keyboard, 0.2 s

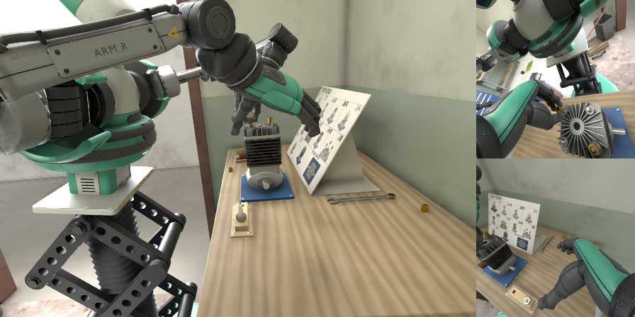R 50 97 473, -7 82 57, 99 0 14, 96, tips 15 -17 120, 21 111 121, 4 111 122, -13 112 119, -28 109 99. L 22 123 744, 0 100 0, 91 0 42, 7, tips 14 -34 125, 24 -57 126, 6 -56 124, -10 -41 62, -21 -40 56. Base. Camera 347, -3 30 95, 100 9 0

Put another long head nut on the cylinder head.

L> f2 x7 thumb 0 -2 -1 index 0 1 -1 middle 0 1 0 ring 0 0 -3 little 0 0 -1
